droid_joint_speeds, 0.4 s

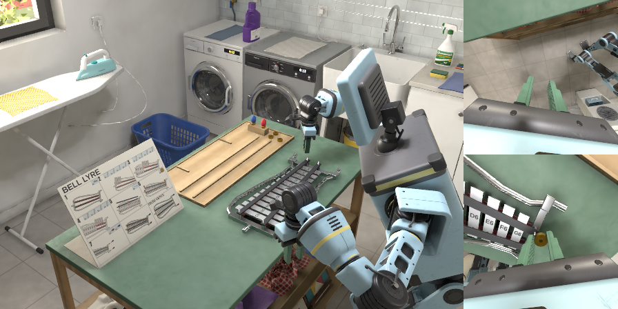R joints 117 85 -78 124 -84 99 -151, 379 -408 97, 0 -1 -100, 20 -98 1, 25. L joints 120 74 -62 116 -76 115 -8, 399 388 197, 1 -1 -100, -80 -59 0, 29. Torso joints 379. Base. Camera 408 1421 1145, 14 -85 -51, -99 -16 0

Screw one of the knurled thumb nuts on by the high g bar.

[-0.05, 0.00, -0.04, 0.11, -0.04, -0.09, -0.25, 0.84, -0.01, 0.01, -0.01, 0.01, -0.01, -0.01, 0.00, 0.74, 0.004, 0.000, 0.000, 0.000]
